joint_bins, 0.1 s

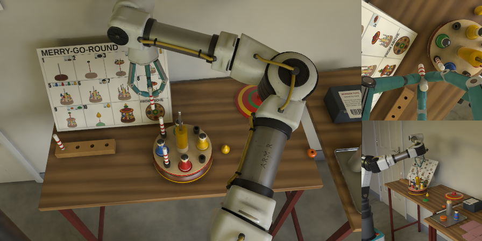R joints 118 38 -93 101 108 -97 -112, 606 -145 242, 0 0 -100, -100 7 0, 7, tips 0 -8 199, 10 6 199, -9 5 199. Torso joints 259. Base. Camera -40 -152 979, 58 -7 -81, -18 -98 -4

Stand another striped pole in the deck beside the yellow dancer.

128 139 126 135 126 128 124 0 128 128 128 128 128 128 128 128 128 129 128 128 128
